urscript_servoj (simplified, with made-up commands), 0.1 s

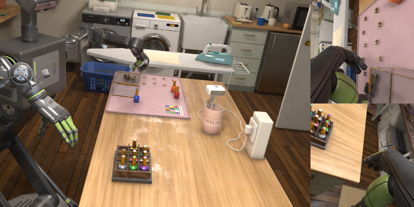R joints 138 86 -117 131 83 -73 39, 386 -312 1058, 1 0 -100, 99 15 1, 96, tips 15 -12 123, 21 106 124, 4 106 125, -13 107 122, -28 104 102. L joints 88 109 -90 109 45 -94 52, 218 676 975, -45 21 -86, -44 -90 1, 45, tips 15 -16 124, 24 -76 125, 6 -77 125, -10 -41 65, -22 -39 59. Torso joints 400. Base. Camera 969 -1081 1626, -30 86 -41, 92 38 11
right: servoj([2.4035, 1.5031, -2.0508, 2.2910, 1.4479, -1.2789, 0.6739])
right: rq_move(0)
right: set_thumb([0.015, -0.012, 0.123])
right: set_index([0.021, 0.106, 0.124])
right: set_middle([0.004, 0.106, 0.125])
right: set_ring([-0.013, 0.107, 0.122])
right: set_little([-0.028, 0.104, 0.102])
left: servoj([1.5436, 1.9012, -1.5685, 1.9009, 0.7792, -1.6482, 0.9048])
left: rq_move(134)
left: set_thumb([0.015, -0.016, 0.124])
left: set_index([0.024, -0.076, 0.125])
left: set_middle([0.006, -0.077, 0.125])
left: set_ring([-0.010, -0.041, 0.065])
left: set_little([-0.022, -0.039, 0.059])
set_torso([0.400])
set_base([0.000, 0.000, 0.0000])

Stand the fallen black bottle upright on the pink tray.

right: servoj([2.4024, 1.5035, -2.0517, 2.2918, 1.4461, -1.2778, 0.6744])
left: servoj([1.5296, 1.9314, -1.5867, 1.7917, 0.7555, -1.6441, 0.9046])
left: rq_move(135)
left: set_little([-0.021, -0.039, 0.059])
set_base([0.000, 0.000, 0.0001])
